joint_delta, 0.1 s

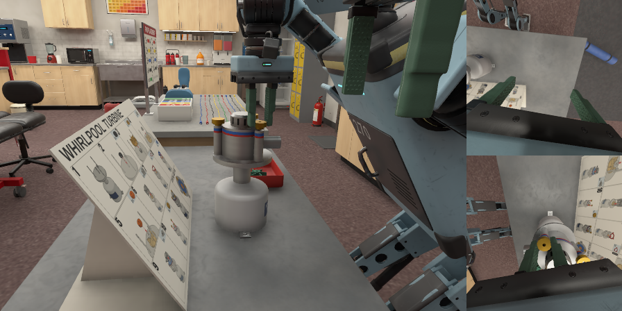R joints 161 -3 -104 94 130 -74 157, 375 95 251, -1 1 -100, 95 33 0, 25. L joints 60 121 1 122 131 -100 28, 294 417 348, 0 0 -100, 0 100 0, 110. Torso joints 346. Base. Camera 408 682 375, 3 -95 -32, -100 -4 1

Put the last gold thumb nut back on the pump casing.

R469509538494465462401510 L498502504498502499499500 T499
